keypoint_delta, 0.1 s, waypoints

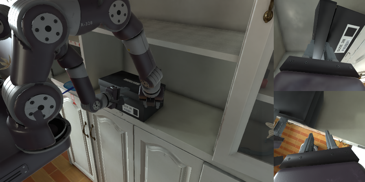R 66 487 722, 8 86 51, 99 0 -16, 40. L -56 504 846, 60 23 76, -13 97 -18, 35. Camera 644, 0 50 86, 100 0 0

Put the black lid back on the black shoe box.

R500500500505500500496500501 L499508499503484503499503498
